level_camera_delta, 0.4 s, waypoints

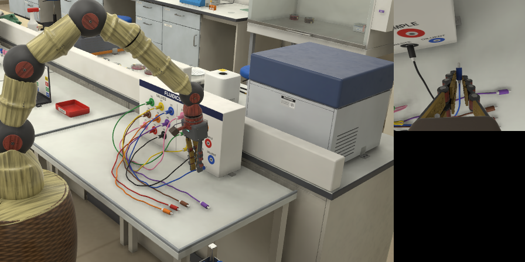R 39 809 1571, 12 99 7, 56 -1 -83, 12. Base. Camera 889, 2 39 92, 100 -4 0

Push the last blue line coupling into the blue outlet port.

R510506554501483500488 B500500500
